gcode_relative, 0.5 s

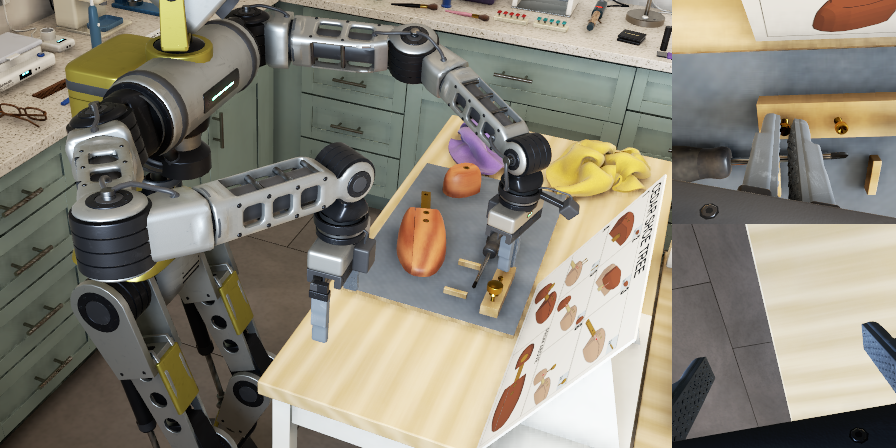R 398 -233 160, 0 0 -100, 0 100 0, 110. L 580 131 48, 0 0 -100, -30 -95 0, 8. Base. Camera 684 -1082 876, -27 79 -55, 94 35 4

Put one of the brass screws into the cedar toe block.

T2 G91 G1 X-1.3 Y0.8 Z41.9 A0.0 B0.2 C0.7 S7.1
